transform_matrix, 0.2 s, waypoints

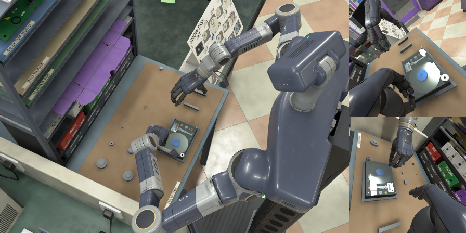R 398 -151 985, 0 0 -100, 64 76 0, 96, tips 15 -18 120, 21 111 122, 4 112 122, -12 113 119, -28 108 99. L 423 68 932, 0 1 -100, -8 100 1, 11, tips 15 -34 124, 24 -60 125, 6 -60 125, -10 -40 66, -21 -39 59. Base. Camera 129 654 2359, 18 -45 -88, -90 -42 3
right matrix: -0.764 0.645 -0.001 0.398 0.645 0.764 0.002 -0.151 0.002 0.001 -1.000 0.985; gripper: 0.096; thumb: 0.015 -0.018 0.120; index: 0.021 0.111 0.122; middle: 0.004 0.112 0.122; ring: -0.012 0.113 0.119; little: -0.028 0.108 0.099
left matrix: -0.997 -0.076 -0.004 0.423 -0.076 0.997 0.008 0.068 0.004 0.008 -1.000 0.932; gripper: 0.011; thumb: 0.015 -0.034 0.124; index: 0.024 -0.060 0.125; middle: 0.006 -0.060 0.125; ring: -0.010 -0.040 0.066; little: -0.021 -0.039 0.059
base: 0.000 0.000 0.000

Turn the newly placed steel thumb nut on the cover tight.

right matrix: -0.764 0.645 -0.001 0.398 0.645 0.764 0.002 -0.152 0.002 0.001 -1.000 0.985; index: 0.021 0.114 0.120; little: -0.029 0.110 0.098
left matrix: -0.989 -0.146 -0.006 0.423 -0.146 0.989 0.008 0.067 0.005 0.009 -1.000 0.931; gripper: 0.006; thumb: 0.015 -0.033 0.124; index: 0.023 -0.055 0.125; middle: 0.006 -0.055 0.125; little: -0.021 -0.039 0.060
